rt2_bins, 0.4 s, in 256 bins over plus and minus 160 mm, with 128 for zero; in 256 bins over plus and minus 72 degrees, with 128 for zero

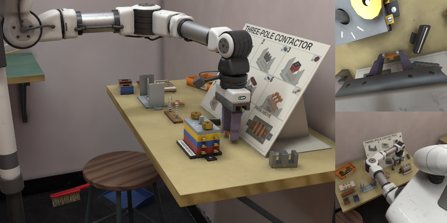R 577 -479 21, -1 -1 -100, 40 92 -1, 43. Base. Camera -184 -1173 424, 59 74 -32, 78 -63 0

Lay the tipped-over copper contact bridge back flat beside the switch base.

0 109 104 157 128 128 128 178 128 128 128
